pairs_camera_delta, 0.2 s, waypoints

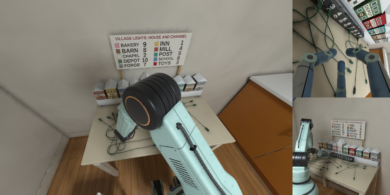R -5 130 717, 44 -19 88, 86 -20 -47, 24, tips 0 -19 147, 18 10 147, -18 10 147. Base. Camera 1503, 0 -70 -71

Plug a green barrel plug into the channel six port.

position x=-17 y=+31 z=-1 rotation rx=-3.5 ry=+7.0 rz=+10.7 grip=-1 index index_x=+0 index_y=+0 index_z=+0 middle middle_x=+0 middle_y=+0 middle_z=+1 | base forward=+0 left=+0 turn_left=+0.0
